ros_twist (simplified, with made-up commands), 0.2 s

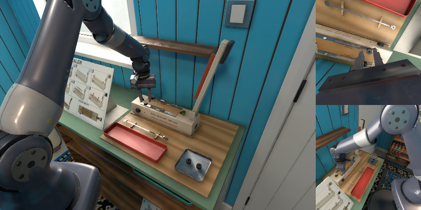R 542 -217 120, 0 -1 -100, -1 100 -1, 28. Base. Camera -168 -311 600, 81 4 -59, 1 -100 -6

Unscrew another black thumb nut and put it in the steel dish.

twist: {linear: {x: 0.012, y: 0.007, z: -0.063}, angular: {x: 0.04, y: 0.00, z: -0.12}}
gripper: {position: 0.028}
cmd_vel: {linear: {x: 0.000, y: 0.000}, angular: {z: 0.00}}
